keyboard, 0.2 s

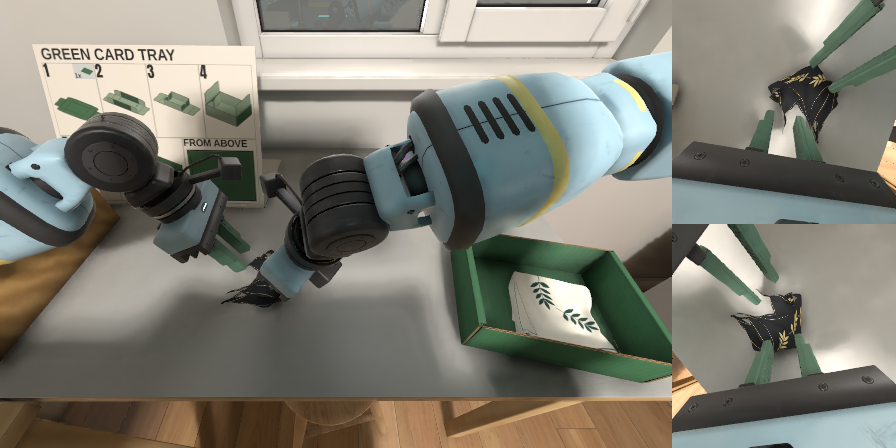R -77 336 219, -40 88 24, 55 1 84, 31. L -159 336 255, 37 93 3, 9 0 -100, 28. Base. Head 0 46. Camera 1152, 0 72 70, 100 0 0

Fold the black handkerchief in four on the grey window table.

R> d1 f3 s1 e4 z5 L> f5 s1
